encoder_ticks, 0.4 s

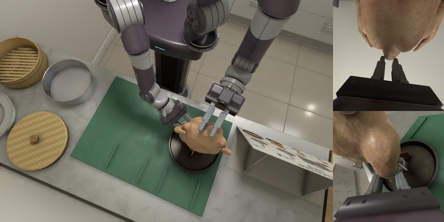R joints -51 42 65 50 -43 -43 -128, 327 307 107, 10 87 -48, 78 -37 -50, 35. L joints 59 4 36 136 -62 -76 -1, 381 347 354, 98 -5 -21, 7 99 8, 22. Torso joints 859. Base. Camera 556 299 891, -30 -13 -94, -47 88 2
1468,2520,2789,2621,1555,1561,596,35,2715,2088,2461,3592,1338,1185,2040,22,859,0,0,2048

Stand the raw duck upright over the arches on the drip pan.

1474,2522,2786,2610,1552,1550,579,24,2713,2107,2484,3586,1346,1174,2016,17,859,0,0,2048
